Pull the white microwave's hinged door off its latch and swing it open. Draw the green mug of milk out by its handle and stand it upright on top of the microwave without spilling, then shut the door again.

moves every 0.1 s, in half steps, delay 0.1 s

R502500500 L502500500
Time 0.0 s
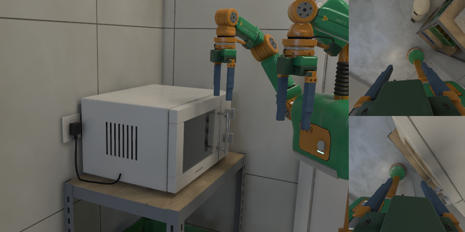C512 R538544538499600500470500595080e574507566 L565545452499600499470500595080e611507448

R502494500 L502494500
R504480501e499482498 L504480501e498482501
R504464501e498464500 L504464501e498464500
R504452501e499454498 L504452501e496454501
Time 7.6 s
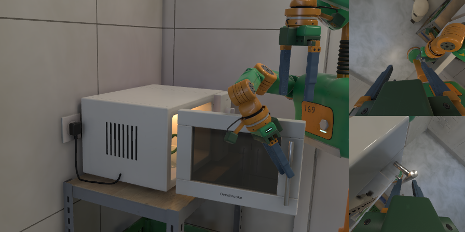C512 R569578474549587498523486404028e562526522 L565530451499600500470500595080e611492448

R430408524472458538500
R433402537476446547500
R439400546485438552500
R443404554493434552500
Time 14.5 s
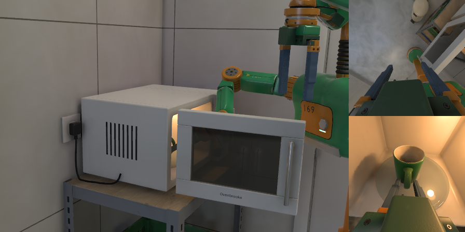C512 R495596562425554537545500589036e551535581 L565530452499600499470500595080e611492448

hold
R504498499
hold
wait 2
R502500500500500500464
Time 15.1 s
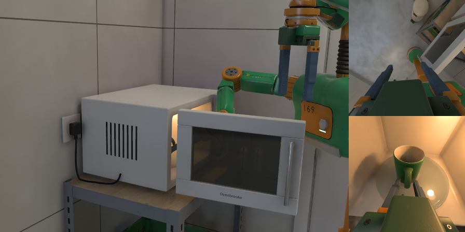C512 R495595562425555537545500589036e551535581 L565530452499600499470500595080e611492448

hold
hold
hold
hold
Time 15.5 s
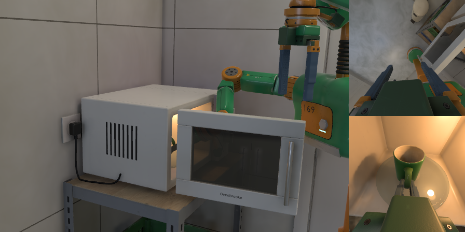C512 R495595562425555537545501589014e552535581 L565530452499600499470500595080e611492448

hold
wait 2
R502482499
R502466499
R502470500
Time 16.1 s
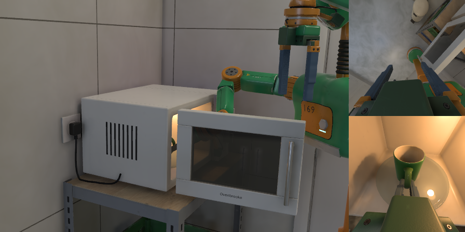C512 R495594562425555537545500589014e552533582 L565530452500600499470500595080e611492448

hold
R506494500
hold
hold
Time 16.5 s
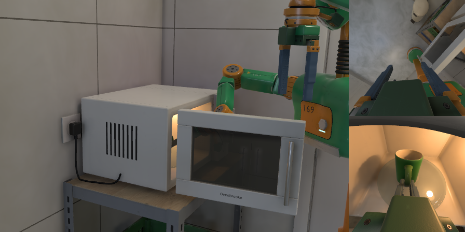C512 R495591562425555537545500589014e552533583 L565530452499600499470500595080e612492448

R507508498
R510516494
R512522495
R512520495
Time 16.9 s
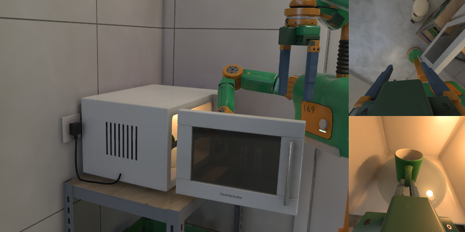C512 R496593562425554538545500589014e552534581 L565530452499600499470500595080e611492448

R509512496
hold
hold
R504500499500500500514
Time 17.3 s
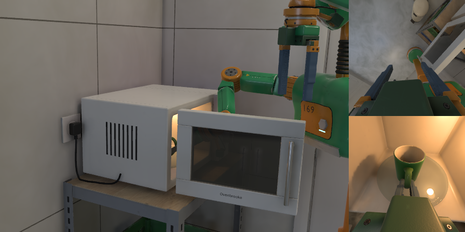C512 R497595561425554537545500589014e551535581 L565530452500600499470501595080e612492448

hold
hold
hold
hold
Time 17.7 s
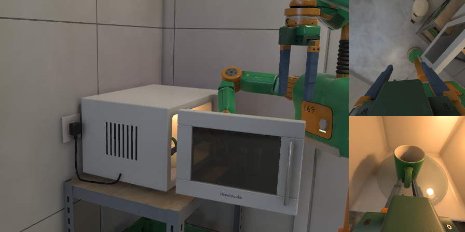C512 R497596561425554538545500589028e551535581 L565530452499600499470500595080e611492448

hold
R500502502496500493500
R499504504492500483500
R499506504489500479500
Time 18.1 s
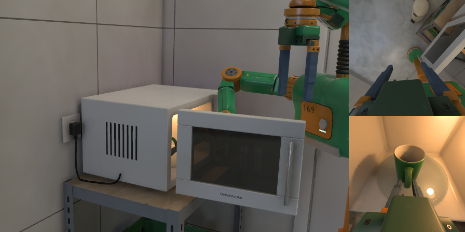C512 R496596561427558536545500589028e552534582 L565530452500600499470500595080e611492448

R497506503490500481500e510502519
R500504502493498488500
R502502500
R502500499500500500500
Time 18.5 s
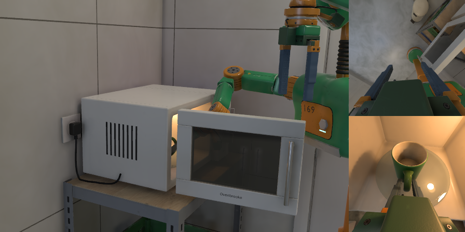C512 R496597562434568532544500590028e554534585 L565530452499600499470500595080e611492448

hold
hold
R502498500500500500472
hold
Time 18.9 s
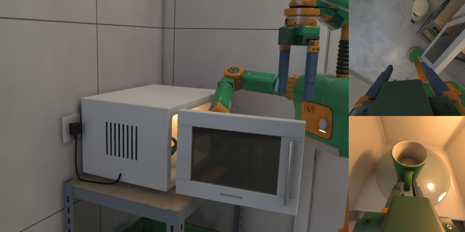C512 R496597562434568532544500590028e554534585 L565530452500600499470500595080e611492448

hold
hold
hold
hold
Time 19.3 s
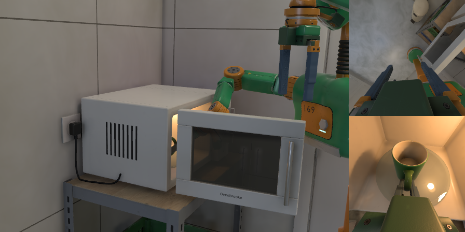C512 R496597562435568532544500590015e554534585 L565530452499600499470500595080e611492448

R507486498
R509476496
R509480496
hold
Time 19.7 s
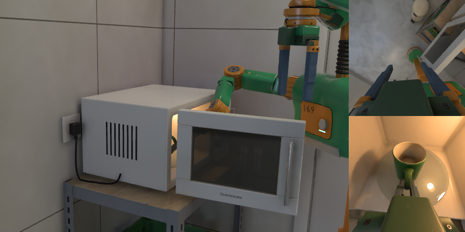C512 R496595562435569532544500590014e554533586 L564530452500600499470501595080e611492448

hold
hold
R505504497
R507510498
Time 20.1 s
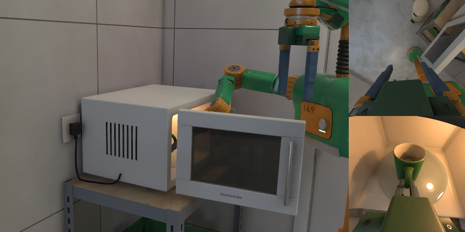C512 R497594562435568532545500590014e554533586 L565530452499600499470500595080e612492448

R507514498
R507514498
hold
R504502499
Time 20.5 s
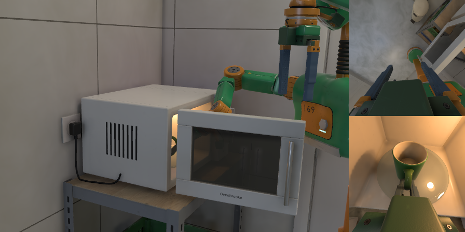C512 R498597561434568533544500590014e553534585 L565530452499600499470500595080e611492448

hold
hold
R504500499500500500514
hold
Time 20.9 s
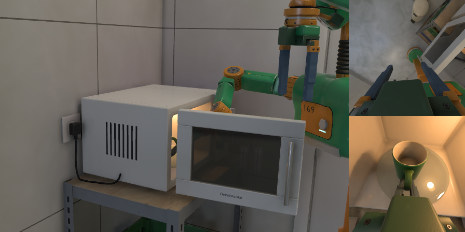C512 R498597561434568533544500590015e553534585 L565530452500600499470500595080e611492448

hold
hold
hold
hold
R500494502
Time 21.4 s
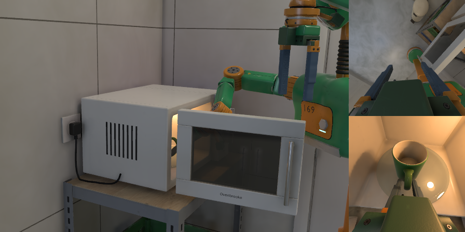C512 R498597561434568533544500590028e553534585 L565530452499600499470500595080e611492448

R497490503501500502500
R497486503
R498488501501500502500
R500492502
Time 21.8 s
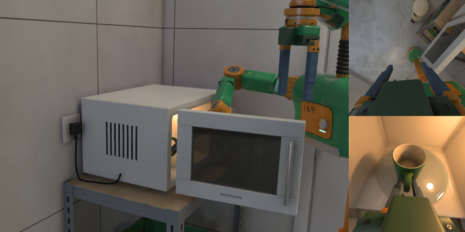C512 R497595562434567533544500590028e554534585 L565530452499600499470500595080e611492448

hold
hold
hold
hold
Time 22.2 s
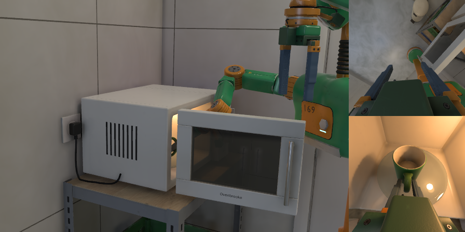C512 R497595562434567533544500590028e554534585 L565530452499600499470500595080e611492448

R502500500500500500472
hold
hold
hold
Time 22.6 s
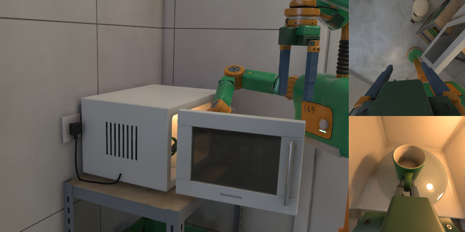C512 R497595562434567533544500590014e554534585 L565530452499600499470500595080e611492448

hold
hold
R504484499
R505474497
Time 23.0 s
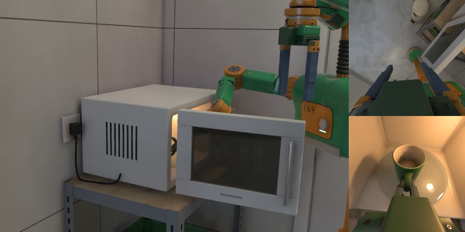C512 R497594562434568533544500590014e554533586 L565530452500600499470500595080e611492448

R504476499
R506486500
hold
hold
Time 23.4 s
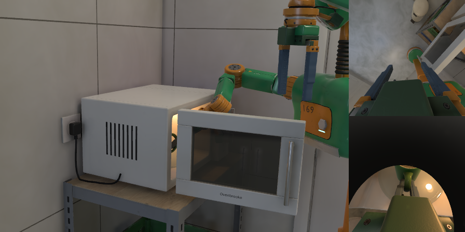C512 R497591562434568533545500590014e555532586 L565530452500600499470501595080e612492448

hold
R502496499501500504500
R511492490
R524488477
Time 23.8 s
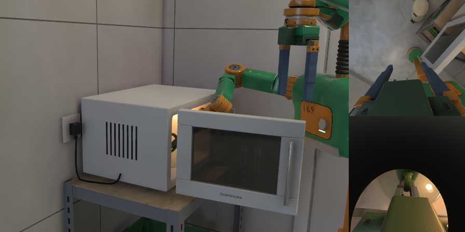C512 R498591561433567533545500590014e554532586 L564530452500600499470501595080e612492448

R539482460
R553478445500498500500
R561476437500496500500
R562476435
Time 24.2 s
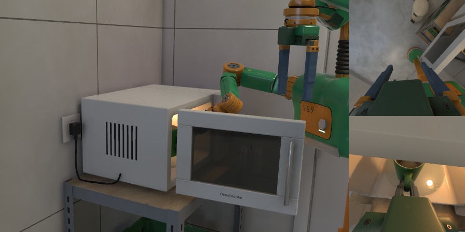C512 R507587551433567532544500590014e551530580 L565530452500600499470501595080e612492448

R562474435500494500500
R564474436500490500500e489468437
R565470438500490500500e497450429
R565466440501490502500e507436423
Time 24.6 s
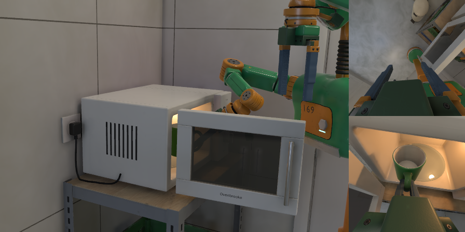C512 R520582538432567529539500592014e549524567 L565530452500600499470501595080e611492449

R561456445502490500500e520430431
R557446453500490500500e532426446
R548432465e543424468
R534420478501496502500e543434492
